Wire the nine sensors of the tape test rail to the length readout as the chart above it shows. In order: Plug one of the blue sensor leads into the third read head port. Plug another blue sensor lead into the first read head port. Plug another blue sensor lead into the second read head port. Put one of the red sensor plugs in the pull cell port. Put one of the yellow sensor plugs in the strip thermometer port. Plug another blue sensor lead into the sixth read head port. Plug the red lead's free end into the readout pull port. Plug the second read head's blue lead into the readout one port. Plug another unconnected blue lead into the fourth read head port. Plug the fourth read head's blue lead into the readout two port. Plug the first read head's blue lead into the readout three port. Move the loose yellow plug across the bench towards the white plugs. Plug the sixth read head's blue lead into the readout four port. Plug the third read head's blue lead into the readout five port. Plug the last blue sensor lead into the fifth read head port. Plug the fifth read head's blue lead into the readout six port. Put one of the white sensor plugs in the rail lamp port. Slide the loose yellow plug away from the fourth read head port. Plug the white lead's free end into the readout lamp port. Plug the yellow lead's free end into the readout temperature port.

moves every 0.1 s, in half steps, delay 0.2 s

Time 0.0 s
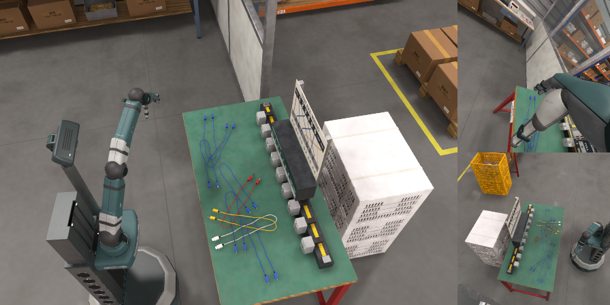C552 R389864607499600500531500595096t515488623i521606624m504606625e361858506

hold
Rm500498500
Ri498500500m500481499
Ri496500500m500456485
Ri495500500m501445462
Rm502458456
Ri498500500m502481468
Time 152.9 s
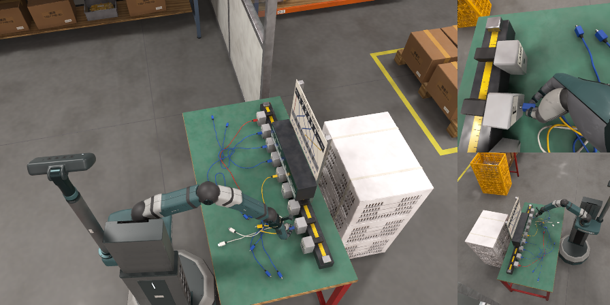C552 R569955477558560556496570429000t511538624i516560626m507546563e469849467

R518494510
R520494512
R520494512
R515496510
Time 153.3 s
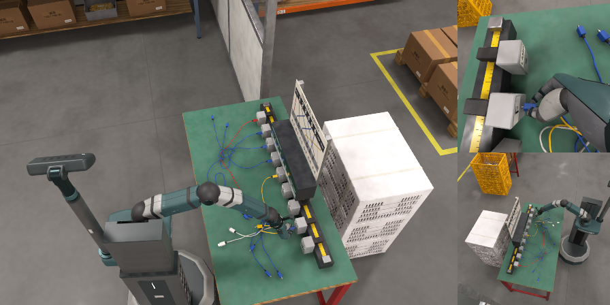C552 R570955477558560556496570429000t510539623i515560627m507546563e469850468

hold
hold
R507498504t505518493i504478492
R500500500t501500500i500499500
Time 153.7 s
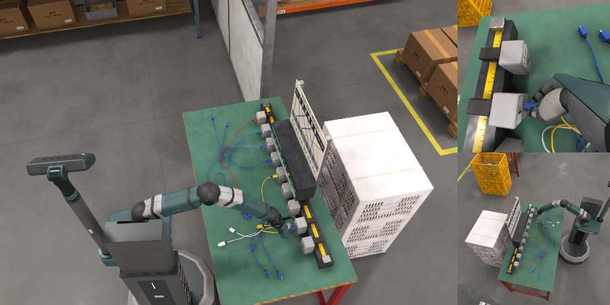C552 R571954478557560556496570429000t510540623i515561627m507546563e469850468

R500500500t500498500i500502500
Rt499496500i499504500
R501500501500500500500t501490500i499508499m500500502
R500498500t504488500i500507498m500498506
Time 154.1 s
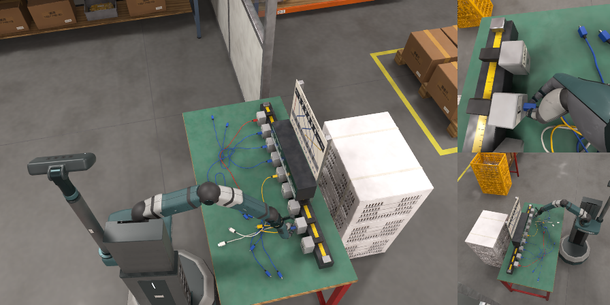C552 R571954478558559556497570429003t510537624i515564627m507546563e469850468

R489488491500502500500t504492500i500503498m500499504
R478476483i500499499m499499506
R465460475500504500500t502500500m499500506
R458450474500504500500t501500501
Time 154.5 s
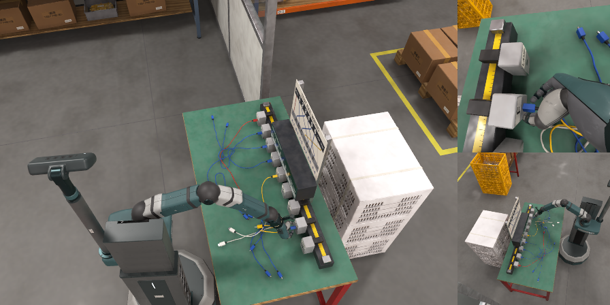C552 R569952476559559555497570429015t514526624i515569625m507544568e468847467

R459450478500504500500m500499503
R466460482i500499500m500500502
R478472488500502500500
R486480494
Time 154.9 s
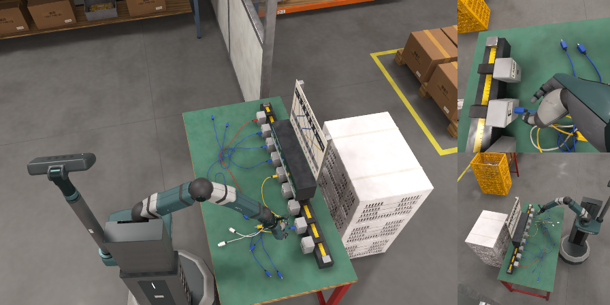C552 R561941470560559554495570429014t514526625i515568625m506543573e461836465

R492488497
hold
R499500499
hold
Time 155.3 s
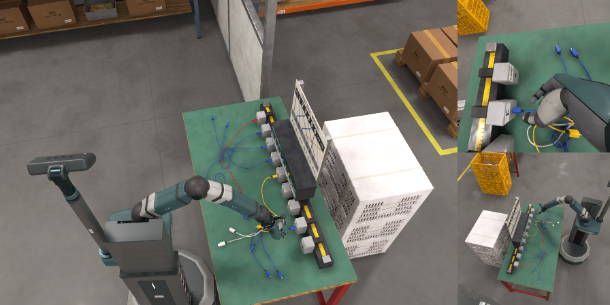C552 R559939470561559553494570429014t514526625i515567625m506544574e458833464

hold
R488488517494486500500t501498500i500501500
R474476533487468498500
R461468552479452495500
R452470565473440495500
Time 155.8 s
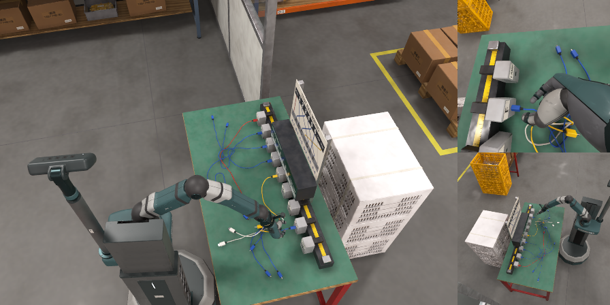C552 R556937473555561557503567426016t515525625i515568625m506544574e456830465

R450478573470434495500
R449486574469432494500
R448492575470434492500
R449496577470434492500
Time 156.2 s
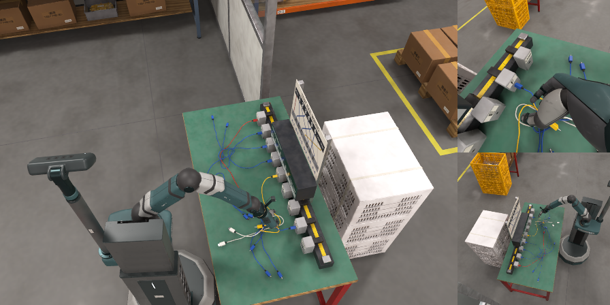C552 R545933486530572563541550424017t515525625i515569625m506544574e449823469

R450498578470434492500
R450498575470434492500
R449496577471434489500
R449498577472434488500
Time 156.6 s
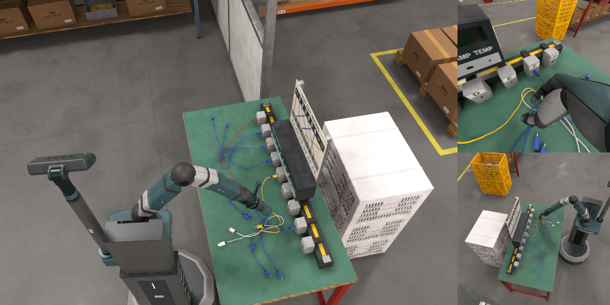C552 R533933501506583555577531444017t515525625i515569625m506544574e443819474

R449500577472434488500
R449504577472434488500
R449510577471434487500
R446522577472434485500
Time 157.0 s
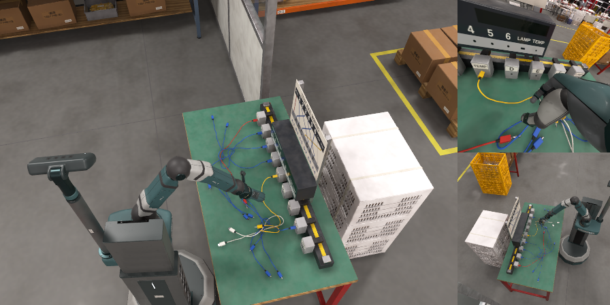C552 R522933515493593535597514482017t515525625i515569625m506544574e439817479

R448546575473436484500
R450568570475440485500
R461578554482456490500
R472578535490474493500
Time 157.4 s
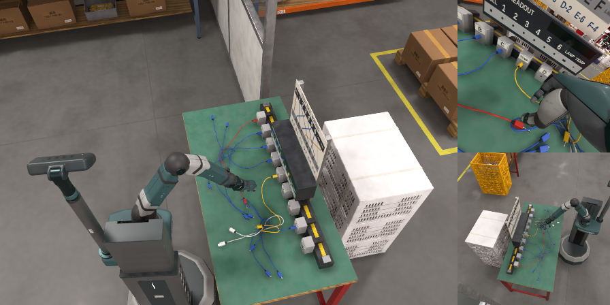C552 R510944530494599510595503531017t515525625i515569625m506544574e439820487

R485566520497488497500
R493550510
R497534506
R497526503
